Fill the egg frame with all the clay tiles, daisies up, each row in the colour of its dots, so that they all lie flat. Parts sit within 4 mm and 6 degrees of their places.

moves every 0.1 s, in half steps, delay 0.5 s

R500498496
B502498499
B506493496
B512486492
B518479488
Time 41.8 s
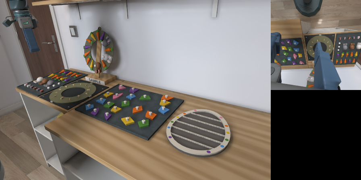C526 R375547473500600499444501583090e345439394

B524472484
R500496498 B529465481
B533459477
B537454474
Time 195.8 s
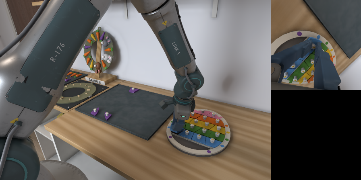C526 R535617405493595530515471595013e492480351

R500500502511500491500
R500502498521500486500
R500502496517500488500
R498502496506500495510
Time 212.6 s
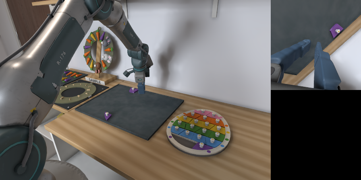C526 R502612483503594533509466594017e470495386

R493502515
R496498504
hold
R498498496500500500500
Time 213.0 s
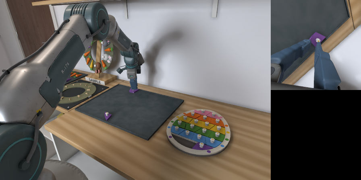C526 R492615503503594533508466594017e465510397

R500498496
hold
hold
hold
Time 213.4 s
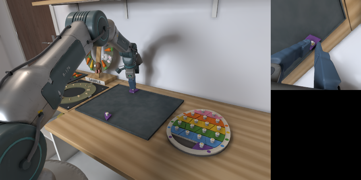C526 R491616506503594534508466594017e464515400

hold
R498496496
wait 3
R500510502
R499520506
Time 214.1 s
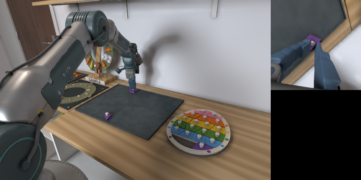C526 R491616506503594534508466594017e464516400

R498524504
R498512500
R498504496
R498500496500500500492
R498498498
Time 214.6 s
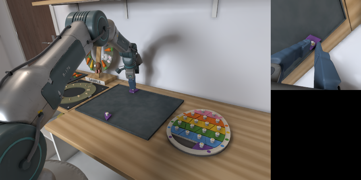C526 R491616506503594534508466594017e464516400

hold
R500496498
R500494498
R500478496500500500496
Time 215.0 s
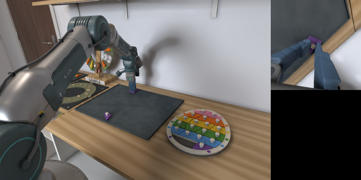C526 R491620507503594534508466594017e464519401

R499460492
R509456471
R521466446500500502500
R535474412498500502500
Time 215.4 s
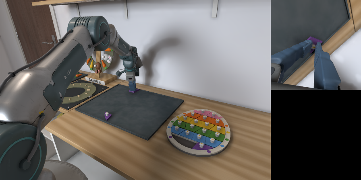C526 R491620507503594534508466594012e464519402

R543476387
R549480372496500502500
R549486370
R551492370496500502500
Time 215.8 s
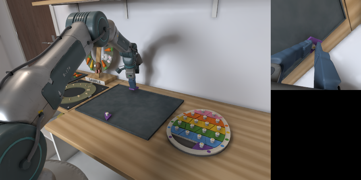C526 R492615505503594534508466594012e464514399

R549494370496502502500
R549494372494502503500
R549494372
R551494372
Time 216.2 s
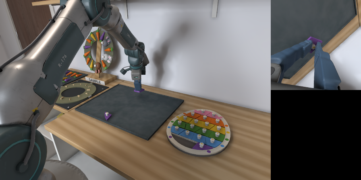C526 R500611485502594533509467594012e469498388

R551496372496500502500
R549496372
R549496372496500502500
R551498370496502500500
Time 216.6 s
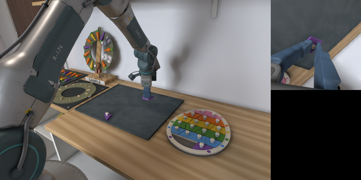C526 R511610459500595532510468594012e474486375

R551500370496502502500
R551504372496500502500
R549506374496500502500
R545510387496500500504
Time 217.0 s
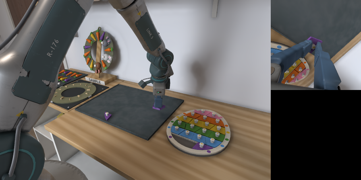C526 R522609433499595530511470595012e480478362

R537514406496500500500
R527514435
R518512458
R508504479
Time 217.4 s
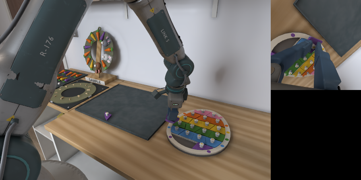C526 R532609407498596529512471595012e486474349

R501500492
hold
hold
hold
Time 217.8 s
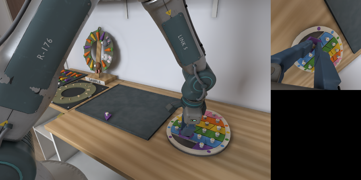C526 R540612388497596528512473595011e491474341

hold
hold
hold
R498498500
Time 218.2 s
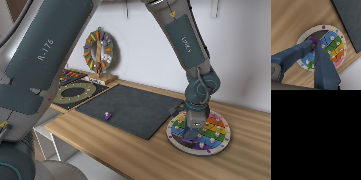C526 R541613386497596527512473596011e492475340

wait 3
R498508498510504499500
R500516498520506498500
R500520496
R500516496506502497500
R498512498
